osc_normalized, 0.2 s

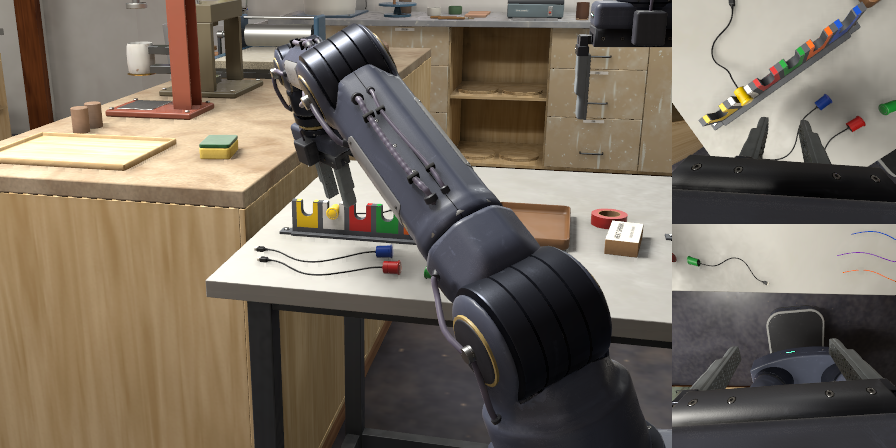R 370 73 285, 0 0 -100, 0 -100 0, 110. L 623 460 97, 27 -18 -95, -71 -70 -7, 38. Camera -655 262 476, 94 15 -31, 15 -99 -1

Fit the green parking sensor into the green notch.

[0.000, 0.000, 0.000, 0.000, 0.000, 0.000, -1.00, -0.057, -0.063, 0.005, 0.004, 0.035, -0.214, 0.32]
